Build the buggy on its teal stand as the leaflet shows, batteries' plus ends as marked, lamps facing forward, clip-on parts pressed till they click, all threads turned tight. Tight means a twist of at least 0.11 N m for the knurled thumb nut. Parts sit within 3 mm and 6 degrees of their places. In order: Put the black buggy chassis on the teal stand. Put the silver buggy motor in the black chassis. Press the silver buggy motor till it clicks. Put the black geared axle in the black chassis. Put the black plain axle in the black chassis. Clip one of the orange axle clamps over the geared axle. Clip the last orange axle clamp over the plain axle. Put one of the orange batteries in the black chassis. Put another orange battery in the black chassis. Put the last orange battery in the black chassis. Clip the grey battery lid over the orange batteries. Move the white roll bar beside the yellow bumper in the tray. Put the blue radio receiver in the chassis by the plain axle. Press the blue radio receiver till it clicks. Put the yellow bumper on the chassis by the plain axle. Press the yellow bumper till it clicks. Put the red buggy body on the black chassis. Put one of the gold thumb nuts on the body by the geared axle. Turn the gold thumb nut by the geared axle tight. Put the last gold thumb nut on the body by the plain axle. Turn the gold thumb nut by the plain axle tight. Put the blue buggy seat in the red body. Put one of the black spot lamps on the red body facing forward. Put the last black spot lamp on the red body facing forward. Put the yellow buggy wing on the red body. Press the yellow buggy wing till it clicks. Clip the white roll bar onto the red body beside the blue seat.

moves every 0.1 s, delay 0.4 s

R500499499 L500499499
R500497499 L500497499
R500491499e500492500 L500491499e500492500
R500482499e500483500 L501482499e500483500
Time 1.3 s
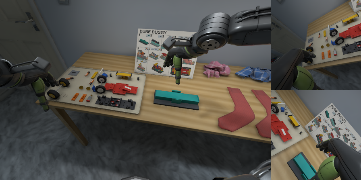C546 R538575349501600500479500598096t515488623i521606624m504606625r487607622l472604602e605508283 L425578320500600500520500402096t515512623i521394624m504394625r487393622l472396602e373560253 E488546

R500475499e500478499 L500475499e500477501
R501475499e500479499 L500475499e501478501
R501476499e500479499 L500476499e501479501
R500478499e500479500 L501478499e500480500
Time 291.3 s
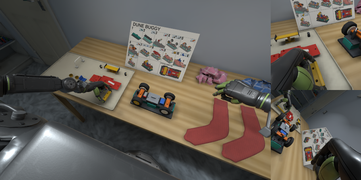C555 R591610320485585550427456552000t521544580i518548624m506543575r490540566l478539560e627578212 L458649344547585478461497408045t515495625i515413625m506455562r490457556l478458551e382560293 E522555

L502504499502501500500
L503506499502501500500
L502506499502500500500
L501504499502500500500
L500502499
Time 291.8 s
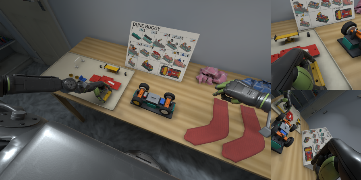C555 R591610320485585550427456552000t521544580i518548624m506543575r490540566l478539560e627578212 L459650344547585478461498408045t515495625i515413625m506455562r490457556l478458551e382561293 E522555

L500502498
L501502498e499504497
Lt498481499i502518499e499506496
hold
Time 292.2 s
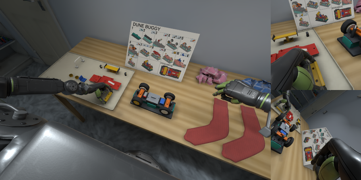C555 R591610320485585550427456552000t521544580i518548624m506543575r490540566l478539560e627578212 L459652344547586480460501408046t516495625i515414625m506455562r490457556l478458551e382562294 E522555

Le499508495
L501501498501501500500
L501501498e499509494
Le499512492
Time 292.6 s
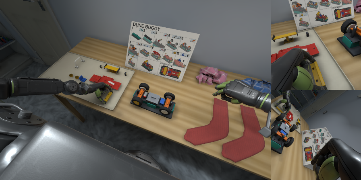C555 R591610321485585550427456552000t521544580i518548624m506543575r490540566l478539560e627578212 L459652344547586480460500408046t516495625i516414625m506455562r490457556l478458551e382564293 E522555

L501502498
Le499511492
Le499514489
L501502498e499516487
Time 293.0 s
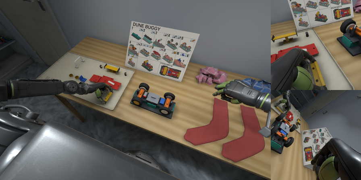C555 R591610321485585550427456552000t521544580i518548624m506543575r490540566l478539560e627578212 L459652344547586480459500409046t516495625i516414626m506455562r490457556l478458551e381567290 E522555

Le500518487
L501502498e500520484
Lt499483499i501516499e502523482
Lt499492500i500507500e502518486
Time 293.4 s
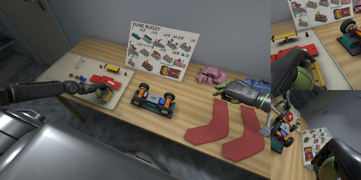C555 R591610321485585550427456552000t521544580i518548624m506543575r490540566l478539560e627578212 L459652344547586480460500409046t515495624i516414626m506455562r490457556l478458551e381572286 E522555

Lt501501500i500499500
Lt500503500i500497500
Lt500505500i500496500
L500501498t499508500i500491500m500501504r500502502l500501501
